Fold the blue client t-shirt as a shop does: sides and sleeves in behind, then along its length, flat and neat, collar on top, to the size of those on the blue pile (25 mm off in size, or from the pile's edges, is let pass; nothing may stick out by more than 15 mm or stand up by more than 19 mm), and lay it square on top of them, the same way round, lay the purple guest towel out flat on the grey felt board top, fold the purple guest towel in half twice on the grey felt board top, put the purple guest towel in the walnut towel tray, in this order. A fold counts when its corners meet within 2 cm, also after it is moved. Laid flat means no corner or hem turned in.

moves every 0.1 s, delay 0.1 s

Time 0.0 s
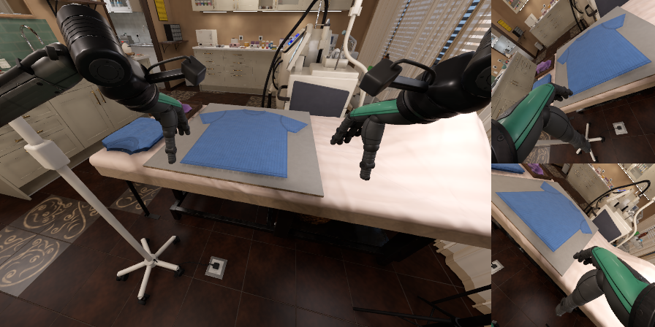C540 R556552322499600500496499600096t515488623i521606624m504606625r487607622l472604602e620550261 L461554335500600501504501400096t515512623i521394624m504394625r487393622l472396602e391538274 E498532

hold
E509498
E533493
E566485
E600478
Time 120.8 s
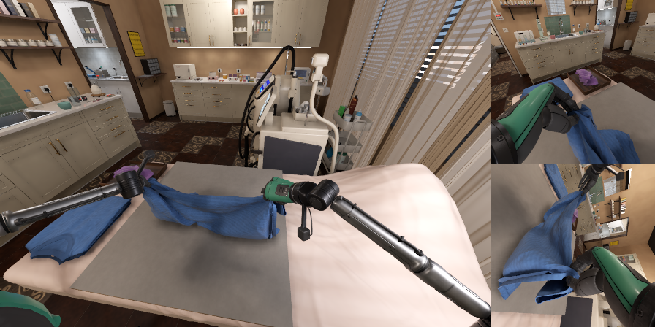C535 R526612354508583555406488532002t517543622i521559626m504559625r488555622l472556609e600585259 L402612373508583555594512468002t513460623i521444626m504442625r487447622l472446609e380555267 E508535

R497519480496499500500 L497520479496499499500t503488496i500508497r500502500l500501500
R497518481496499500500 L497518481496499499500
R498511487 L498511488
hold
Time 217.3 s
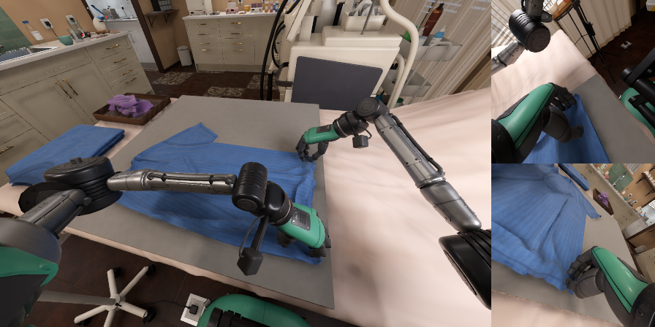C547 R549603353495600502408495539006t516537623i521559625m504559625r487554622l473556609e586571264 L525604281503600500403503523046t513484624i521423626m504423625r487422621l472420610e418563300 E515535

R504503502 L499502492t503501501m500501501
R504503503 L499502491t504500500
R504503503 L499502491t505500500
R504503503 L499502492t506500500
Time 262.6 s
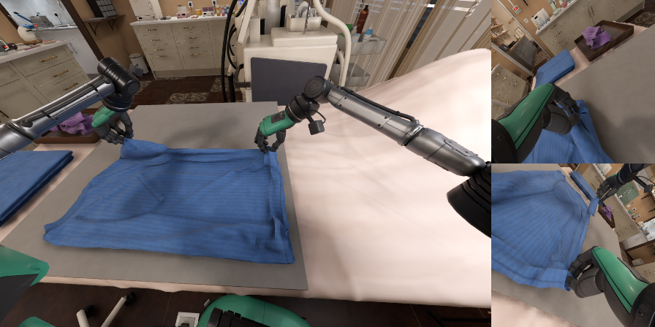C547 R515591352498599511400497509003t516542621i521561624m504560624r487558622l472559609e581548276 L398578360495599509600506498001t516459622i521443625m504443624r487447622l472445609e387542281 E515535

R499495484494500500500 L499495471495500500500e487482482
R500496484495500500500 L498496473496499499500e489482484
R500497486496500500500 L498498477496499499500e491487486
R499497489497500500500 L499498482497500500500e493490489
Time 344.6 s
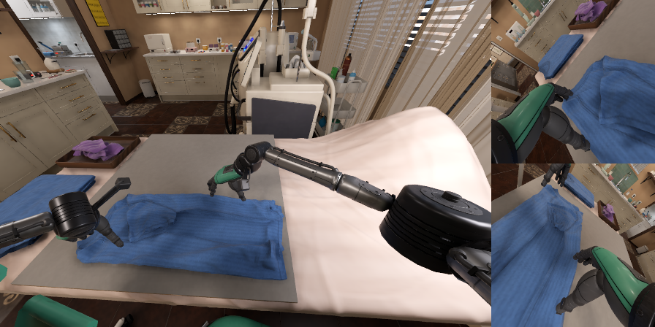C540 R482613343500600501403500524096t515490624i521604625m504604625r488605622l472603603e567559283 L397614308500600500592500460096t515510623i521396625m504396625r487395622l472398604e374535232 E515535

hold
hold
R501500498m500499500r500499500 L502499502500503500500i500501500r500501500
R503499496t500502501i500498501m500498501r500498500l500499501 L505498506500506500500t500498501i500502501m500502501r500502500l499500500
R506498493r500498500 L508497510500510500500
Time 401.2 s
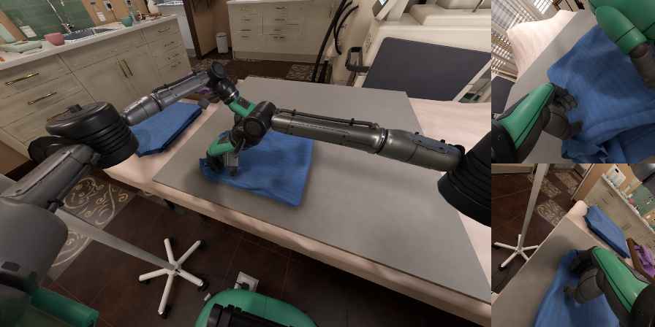C548 R478595330497600501408497539033t515524624i521571625m504572625r487571622l472572609e575544279 L498596370503600507408500539031t516475624i521430625m503428625r488427621l472428610e432543309 E515535

R497503501t500490501 L497504501t500512500
R497503502t500488501i501507501m500509501r500505500l500504500 L497504501t499515500i501487500m501493500r500495500l500496500
Rl500503500 L498503501
R498503501t500488500i501507500m500507501r500507499l500505500 L498503501t500510500i500488500m500494500r500495500l500496500
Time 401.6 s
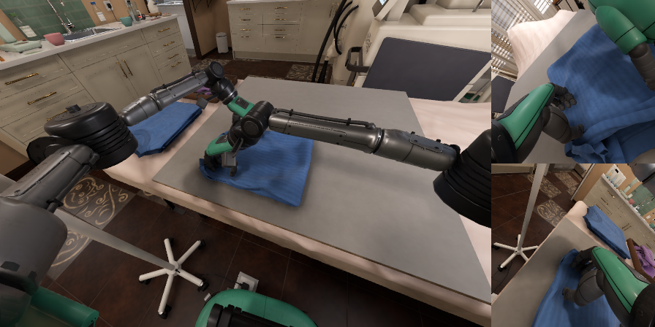C548 R477595330497600501408497539046t515518624i521578625m504579625r487575622l472577610e574544279 L497596371503600507408500539047t515485624i521423625m504422625r488421621l472423610e432543309 E515535

R498503501r500506499 L498503501500501501500t500507501
R498503502t500489500i500508500m500507501r500506500l500504500 L498503501t500507500i500489500m500494500r500495500l500496500
R497503502t500491500r500502500 L498503501t500503501i500494501r500499501l500498500
R497503501t500491499i500509500m500509500r500502500l500504500 L498503501t501502500i500495500
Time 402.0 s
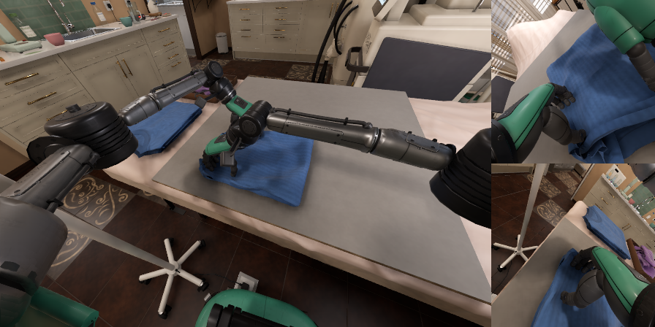C548 R476595331497600501408497540057t515509624i521581625m504582625r487582621l472582610e573544280 L495596371503600507408500539062t515493624i521416625m505416625r488416621l472418610e432543309 E515535

R497503501t500493500i500509500 L498503501t500498500i500501500m499500500r500502500l500498500
R497503501t500492499i500511499m500509500r500504500l501503500 L498504501t500497500m499501501l500499500
R496503501t500494500i500511500l500503500 L497503502t500498500r500500499l500498500
R496503502t500494499i501511499m500507500r500504500l501501500 L496503502t500502500i500498500m500498500r500496500l500495499
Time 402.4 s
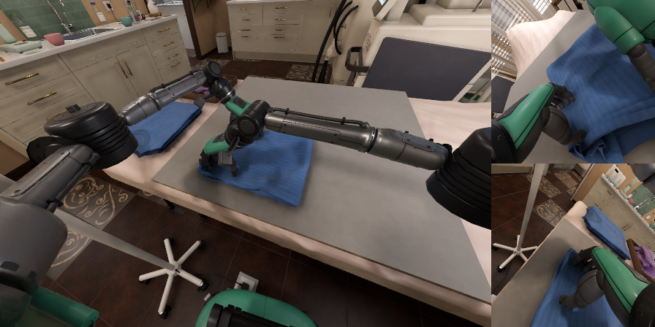C548 R475594331497600501408497539069t515504624i521586625m504589625r487584621l472586610e572544280 L495596371503600507408500540062t515492624i521415625m504415625r488417622l472416610e432543309 E515535

R497503502t500497500i501504500m500505500r500502500l500502500 L496503502i500498501m500497500r500495500l500494499
R497503501t500497500r500501500l500501500 L496503502t500505500i500496501m500496500r500494500l501497500
R497503501t500500501i500499501m500501501r500501500l500502499 L496503502t500507500i501496500m500496500r500494500l501499500
R497503501m500501501r500505500l500504498 Lt501508500i501496500m500497500r500495500l500497499
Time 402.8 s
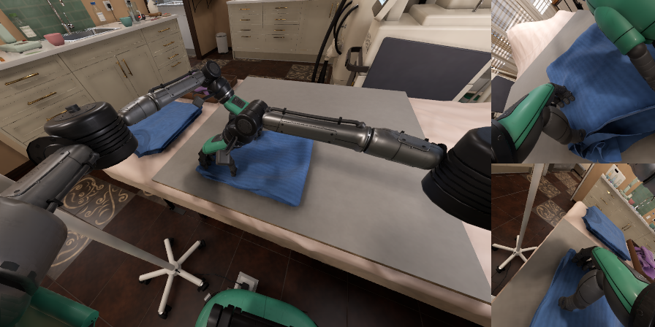C548 R474595332497600501408497540077t515500624i521593625m504592624r487587621l473589609e570544280 L494595372503600507408500540066t515492624i521411625m504411625r487412621l472410609e432543309 E515535

R497503501r500506500l500505498 L497503502t501509500i501496500m500496500r500494500l500495498
R497503501t500498500i500504500m500505500r500506500l500504499 L496503502t501510499i501495500m500495500r500494500l500495498
R496503502i500505499m500506500 L496503501t500509499i500494500m500495500r500494500l500496499
Rt500496500i500507499m500509500r500504500l500504498 L496503501t500510499i500493500m500494500r500493500l500496498
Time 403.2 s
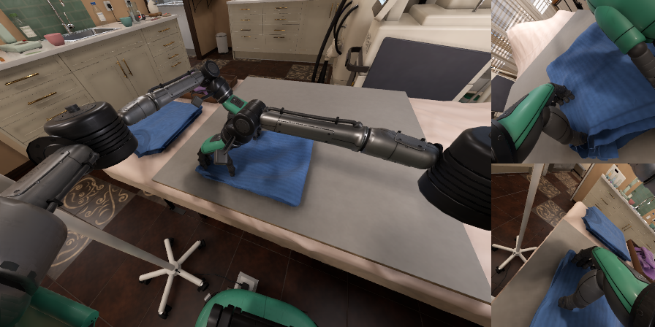C548 R473595332497600501408497539077t515499624i521592626m504591625r487593621l472594607e569544280 L493595372503600507408500540078t515500625i521407625m504406625r487405621l473406607e432543309 E515535

R497502501i500506499 L497503501500500501500t500508499i500494499m500495500l500498499
R497502501t500496500i500507499m500508500r500505500l500505498 L498503501t500507499i501492499m500494500r500495500l499496498
R497502501l499505498 L498502501m500495500l499496498
R498502501t500496499i500504500m500504500r500504500l499506497 L498502501500500501500t500504499i501493498m500493500r500495500l499495497
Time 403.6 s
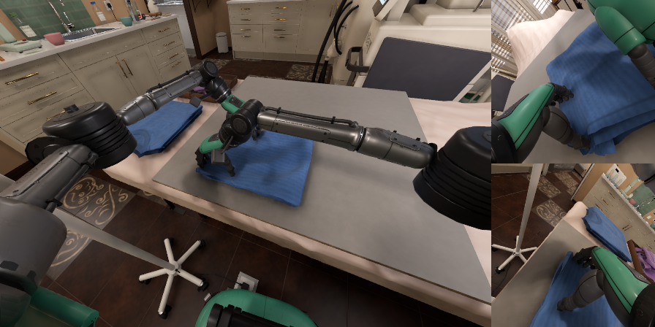C548 R472595332498600501408497539091t515494624i521600625m504601625r487598621l473596607e568544281 L491596373503600507408500539094t515510623i521400625m504400625r487398622l473404607e432543309 E515535

R498501501i500500501m500499500 L498502501t500499500r500497500
R498501501t501495498i500501500m500501500r500504500l500504498 L498502501i500495498m500494500l499494497
R498501501t501496499 L498502501m500495500
R498501502t501496498i500502499m500503500r500504500l499504498 L498502501t500501500i500496499m500494500r500499500l499494497
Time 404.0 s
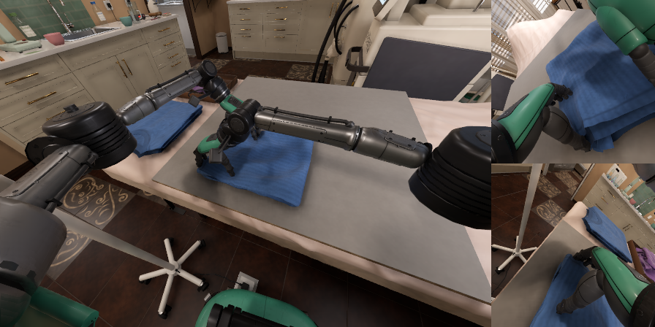C548 R471595333498600501408498539096t515490623i521603625m504603625r487602621l472600605e567544281 L490596373503600507408500539096t515511623i521394624m504395625r487394622l472402605e432543309 E515535

R498500501t501497499i500502500r500503500 L498501501i500498499
R498500501 Li500501500
Rt500501500 Li500503501
Rt501503501 L500502500i500505501
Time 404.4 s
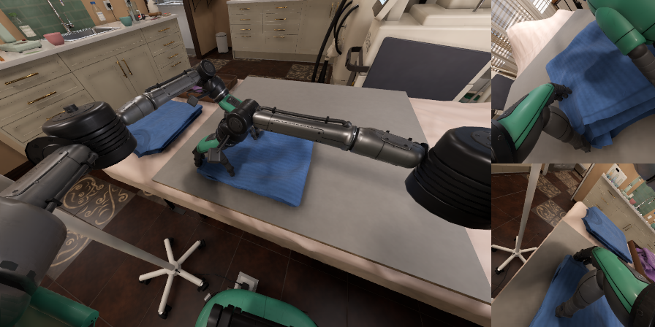C548 R470595333498600501408498539096t515486622i521606624m504606625r487607621l472604603e566544281 L489596374503600507408500539096t515512623i521391622m504391625r487392621l471396602e432543309 E515535

Rt501505501 Li500506502m499498499
Rt501506502 Li500507502m499499499
Rt500506502 Li500507502
Rt500505502 Li500507502
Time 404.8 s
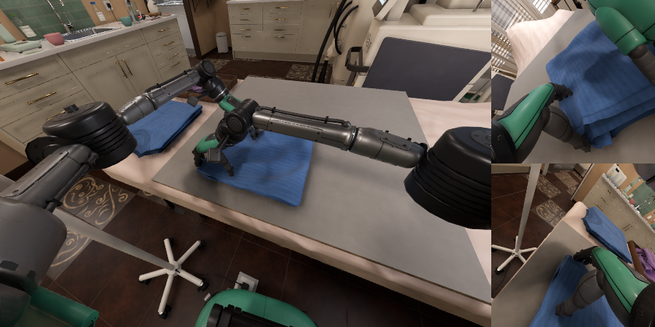C548 R470595333498600501408497539096t516489622i521606624m504606625r487607621l471604603e565544281 L489596374503600507408500539096t515512623i521396624m504392625r487392621l471396602e432543309 E515535

R499501501t500504501 Li500507502m500499500r500501500
Rt500503500 Li500507502m499500500
Rt500502500 Li500506502m500501500
R500501500 Li500506501
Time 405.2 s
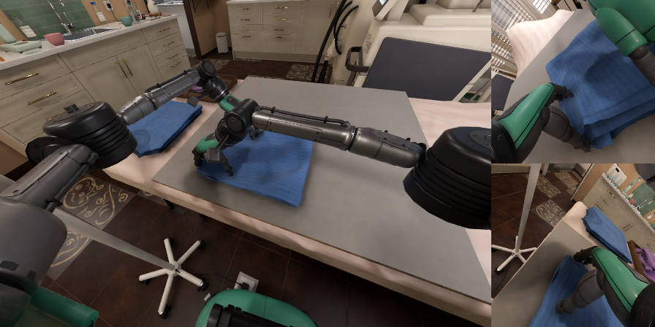C548 R470595333498600501408497539096t516490623i521606624m504606625r487607621l471604603e565544281 L489596374503600507408500539096t515512623i521401626m504392625r487393621l471396602e432543309 E515535

Rt499502500
L499502500
Lm500500501
hold
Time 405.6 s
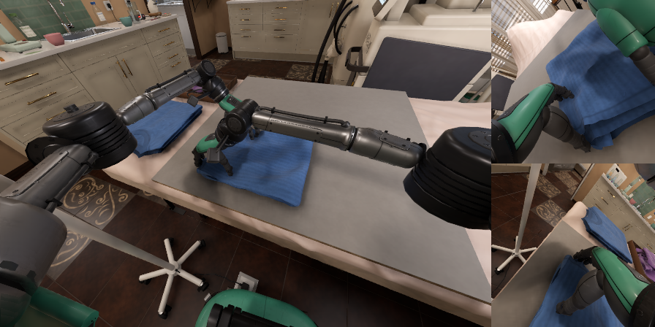C548 R470595333498600501408497539096t516491623i521606624m504606625r487607621l471604603e565544281 L490596373503600507408500539096t515512623i521404626m504393625r487393621l471396602e432543309 E515535

hold
Rt499502501
hold
Li500504501
Lm500501500
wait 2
R501502500 L500502500
R503503499 L502503499
R505503498 L504503499
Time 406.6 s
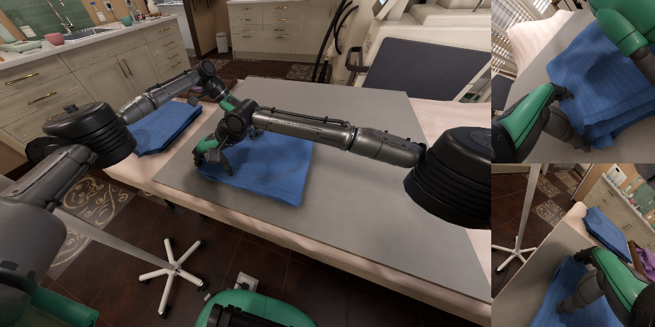C548 R470595333498600501408498539096t515491623i521606624m504606625r487607621l471604603e565544281 L490595373503600507408500539096t515512623i521404627m504394625r487393621l471396602e431543309 E515535

R506502498 L504503498i500502501
R506502498 L505503498i500501500
R507502498t500498499 L506503498i500499500e501497500
R507503498t501497499 L507503498i500496499m499497499
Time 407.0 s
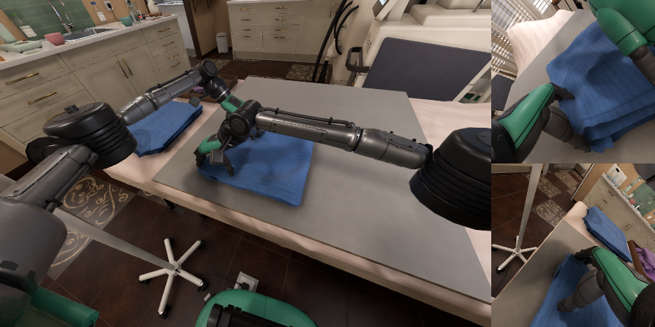C548 R471595332498600501408498539096t515495624i521606624m504606625r487607621l471604603e568544281 L491595373503600507408500539095t515512623i520408628m504396626r487393621l471396602e432543309 E515535

R507503498 L507503497i500494499
Rt501497500 L505503498i501494498
Li501493498m500497499
Rt502496499 Lm500497500
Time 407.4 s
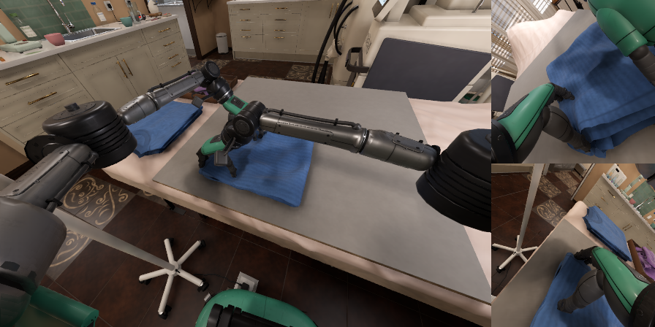C548 R473595332498600501408497539095t515496624i521606624m504606625r487607621l471604603e570545280 L493596372503600507408500539096t515512623i520407627m504395625r487393621l471396602e432542309 E515535

Rt502496499 Li501494499m500497500
hold
Li501498500
Li500499500
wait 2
R502499500 L501498499
R502493500t502499501i500498500m500496500r500497500l501498501 L501492500t500499500i501500500m500498500r500501500
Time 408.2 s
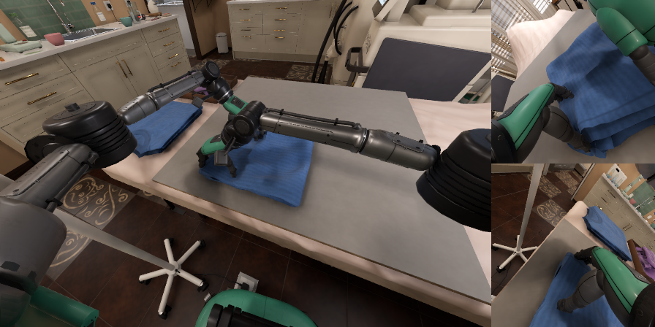C548 R473595332498600501408498539095t516496624i521606624m504606625r487607621l471604603e570545280 L493596372503600507408500539096t515512623i521403626m504394625r487393621l471396602e432543309 E515535

R502486500501501501500t502497500i500499500m500499500r500499500l501500500e504490501 L502486500500499501500
R502480500501503501500t501501500i500499500m500496500r500497500l500498501 L501481499500497501500t500497501i500503501m500502500r500503500l501502501
R504481499500506500500t499499500i500499501m500499500l500499500 L501482498500493500500t500498501i500497500m500504500
R508486498499510500500t498499500i500498501m500497500r500496500l500498501 L502486499500489499500t500497501i500495499m500501500r500501500l500499500
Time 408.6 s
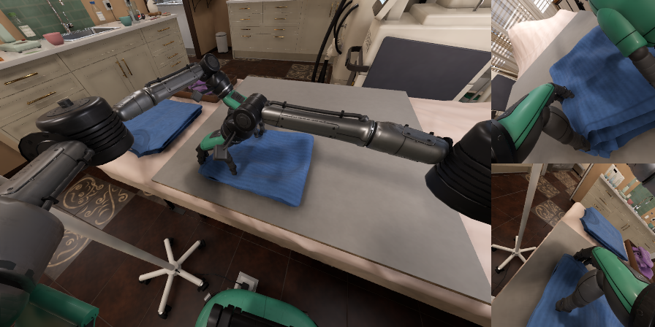C548 R474590332497600502409497541095t518494624i521604624m504604625r487605621l472603603e571541280 L493591372502600507407499538096t515511623i521403626m504393625r487395621l472396603e431540309 E515535

R514490497500512500500t498500500i500496501m500498500l500498501 L504490498500487498500t500497501i500497499m500505500r500503500l500501501
R521491497500513500500t498502500m500499500r500499500l500502499 L506490498500486498500t500495501i500501500m500501500r500505500l500505503
R528489496499513499500t499503500i500498500m500499500r500496500l500500501 L509489497500485498500t500491502i500501500m500502500
R534488494499513499500t500507501i500498500m500498500r500494500l500495503e528487489 L511487496500485498500t500497499i500497498m500505500r500503500l500502501e486492496
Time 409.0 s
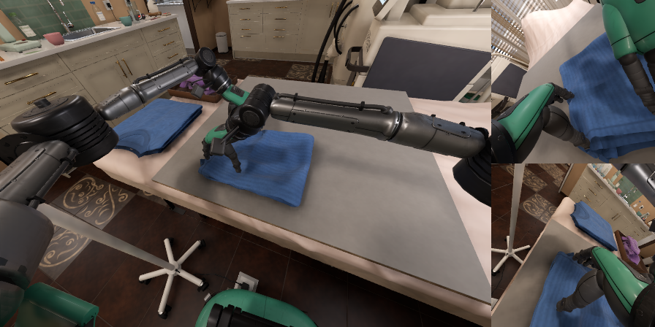C548 R479585331497600502416497555092t516494624i521600626m504601625r487601621l472601604e577537278 L495586371502600507402501521091t515507625i521404627m504397625r487399621l472399604e424539307 E515535

R538487493500512499500t500503500i500498500m500497500r500497500l500501500e531487486 L511487495500486499500t500499499r500503500l500502501
R540487493500512500500t500503500i500499500m500499500r500497500l500499501e532490483 L511487495500487499500t500500499i500495498m500505500r500503500l500502501
R541488493499511500500t500506501i500497501m500498501r500497500l500496502e531492481 L512488495500488499500t500498500i500502498m500505500r500504500
R541488494499510499500t500502500i500498500m500497500l500499500 L513487496501488498500t500496500i500494498m500501500r500501500
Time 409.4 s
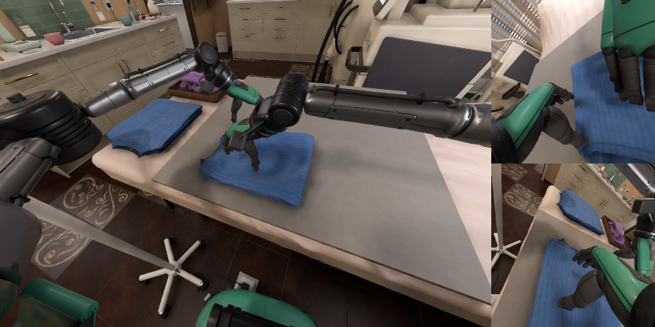C548 R495580328498600502428497569084t515499624i521598626m504599625r487596621l472601604e590532273 L499580369503600507400503500083t515502624i521405627m504402625r487404621l472403606e420536306 E515535

R541488493499510499500t500502500i500496500m500495500r500497500l500497501 L513488496501489498500t500491501i500497499m500502500r500501500l500501501
R541488493499510499500m500496499r500497500l500497501 L512488495500490499500t500497500i500498499m500504500r500503500l500504502
R542488493499509499500t500502500i500497500m500495500r500497500l500497501 L512488495500490499500t500498499i500508499m500505500r500505500
R541488493499508500500t500502500i500497500m500495501r500497500l500499500e525493474 L513488495500490499500t500501500i500500499m500500501r500502500l500502501
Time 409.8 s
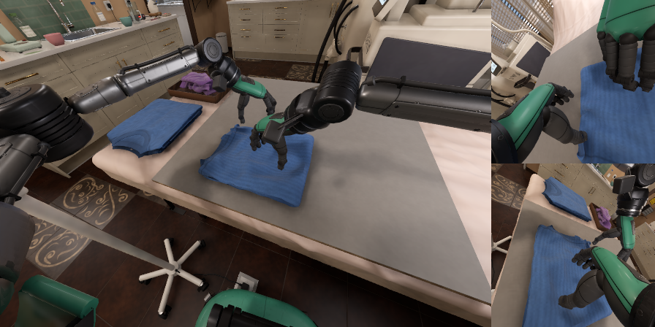C548 R512575325499600501439498579077t515502625i521594626m504594625r487592621l473592608e602530264 L505575368504600508401505484076t515496625i521402626m504406625r488406621l472405607e418533306 E515535

R541489493499508500500t500503500i500497500m500495501r500497500l499500500 L512488496500490499500t500494500i500501500m500502500r500503500l500502501
R541489494499509499500t500503500i500497500m500496500l499501500 L512488496500491499500t500498500i500503500m500503500r500503500l500503501
R541488494499509499500t500503500i500497500m500497500r500497500l499501500 L512487496500491499500t500498500m500505500r500504500l500504501
R541488493500508499500t500503500i500497500m500497500 L513488495500491499500t500499500i500505500m500505500r500503500
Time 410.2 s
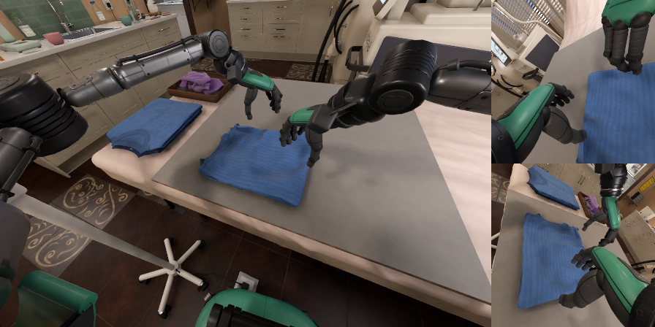C548 R529570322499600501449499586069t515505625i521590626m504588626r487589621l473588610e612528252 L510570366504600509405506470069t515493625i521407625m504410625r488411621l472409609e418530306 E515535

R539489493500507499500i500497500r500497500l500499500 L512489495500492499500i500505500m500504500r500503500l500502500
R535490495499507499500t500502500i500497500m500498500l500498500e512496476 L511490495500493499500t500498500i500505500m500503500l500502500
R527492496499505500500t500501500i500501500e509496480 L508492497501494499500t500499500i500501500m500501500
R520494497500504500500t500505500i500499500m500498500 L505494498501495500500t500494500i500502500m500502500
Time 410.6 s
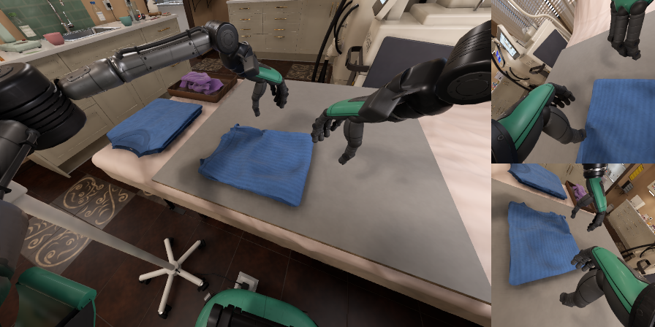C548 R546566320500600500459500591063t515508625i521587626m504585626r488585621l473587610e619527241 L515566364504600509409508459063t515492625i521413625m504415625r488414621l472413609e420527306 E515535

R512497498t500501500i500498500m500499500 L503497499t500499500m500501500
Rt500503500i500499500 Lt500496500i500504500m500502500
Rt500499500i500498500 Lt499502500i500501500m500499500
Lm500499500
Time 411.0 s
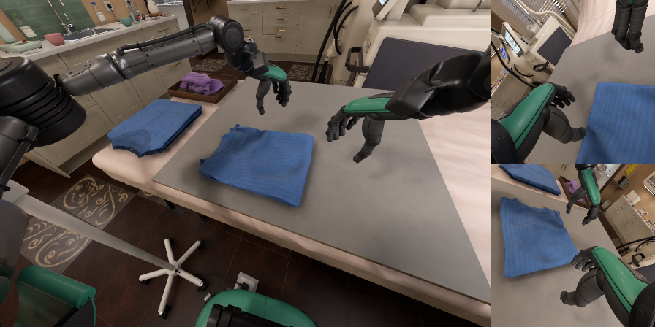C548 R551564319500600501463499593059t515511625i521585626m504584626r488585621l472587609e620527236 L517564364504599510411508455058t515489625i521416625m504416625r488415621l472414609e421526306 E515535

hold
Lt500501500
hold
R500499499
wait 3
E509496
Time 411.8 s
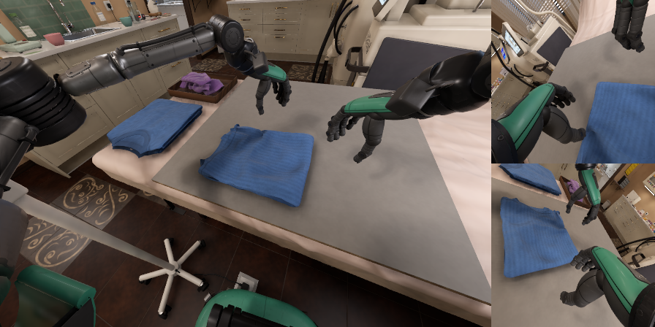C548 R551564319500600500463500593059t515510625i521584626m504584626r488585621l472587609e621527236 L517564364504599510411508455059t515490625i521416625m504415625r488415621l472414609e421526306 E515535

E531487
E563473
E598459
E626447
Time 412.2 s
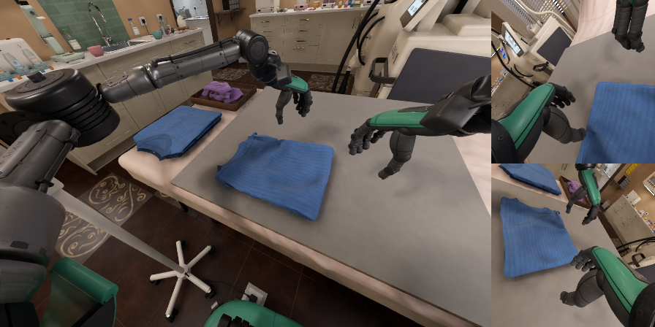C544 R564566310500600500476500597059t515510625i521584626m504584626r488585621l472587609e620529218 L535566359505599509405508469059t515490625i521416625m504415625r488415621l472414609e432527316 E523531

E644439
E649437
E641441
E620450
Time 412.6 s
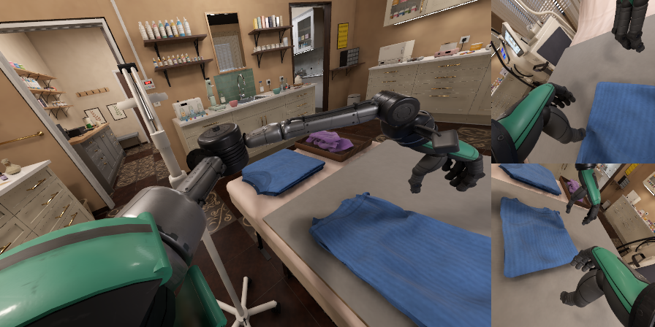C524 R596573260500600500534500594059t515510625i521584626m504584626r488585621l472587609e593535152 L600573317509599505404508526059t515490625i521416625m504415625r488415621l472414609e490534338 E557517

E588463
hold
hold
hold
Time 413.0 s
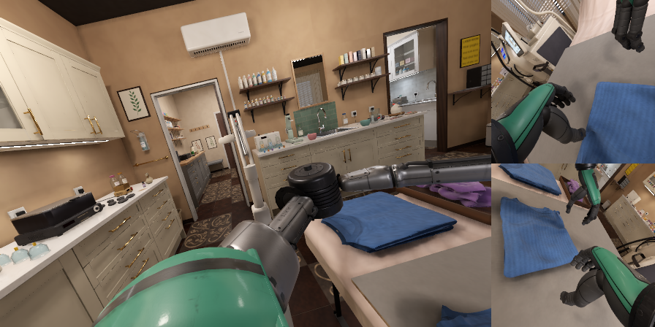C511 R600578223500600500566500575059t515510625i521584626m504584626r488585621l472587609e558540124 L624578274511599501420508559059t515490625i521416625m504415625r488415621l472414609e530539334 E578508

hold
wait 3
B499500500
B493500502
B484501506
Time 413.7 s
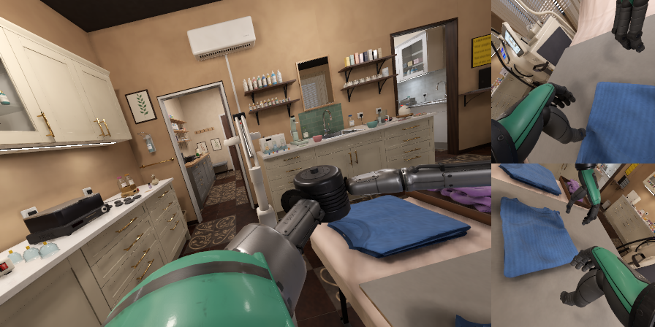C510 R600578222500600500567500574059t515510625i521584626m504584626r488585621l472587609e556541123 L625578272511599501421508561059t515490625i521416625m504415625r488415621l472414609e531539333 E579508

B473502510
B463502512
B454502515
R498498499 B447502518
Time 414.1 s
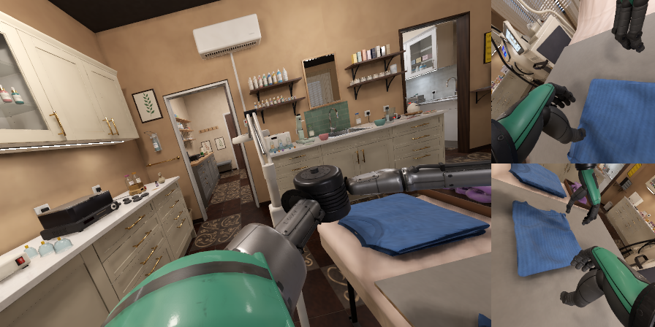C510 R600578221500600500567500574059t515510625i521584626m504584626r488585621l472587609e555541123 L625578272510599501421508561059t515490625i521416625m504415625r488415621l472414609e531539333 E579508

B441502521
B435503522
B431503524
B429503524
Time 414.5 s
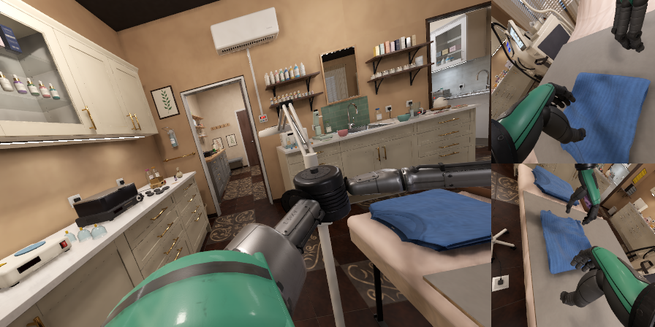C510 R600578221500600500567500574059t515510625i521584626m504584626r488585621l472587609e555541123 L625578272510599501421508561059t515490625i521416625m504415625r488415621l472414609e531539333 E579508

B429502525
B430503524
B433502524
B437503522
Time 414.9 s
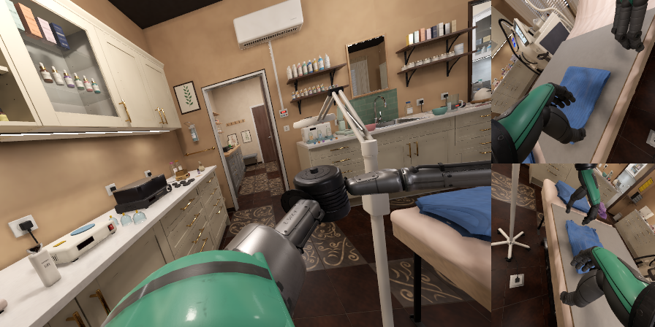C510 R600578221500600500567500574059t515510625i521584626m504584626r488585621l472587609e556541123 L625578273511599501421508561059t515490625i521416625m504415625r488415621l472414609e531539333 E579508

B442502520
B449502517
B457502515
B466502512
